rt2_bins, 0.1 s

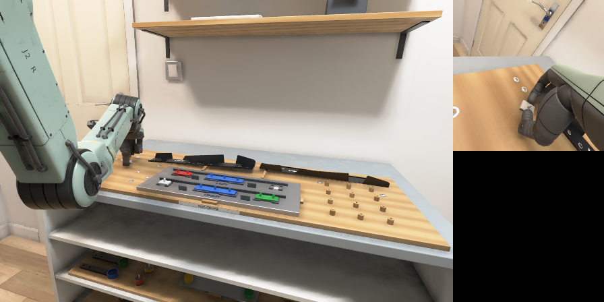R 368 562 15, 0 14 -99, 37 92 13, 7, tips 22 37 128, 24 73 130, 8 53 82, -14 48 73. Base. Camera 157 -350 312, 55 79 -27, 82 -57 3

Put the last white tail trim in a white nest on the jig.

0 128 128 135 128 128 128 255 128 128 128 128 128 128 128 128 127 128 128 127 128 128 128
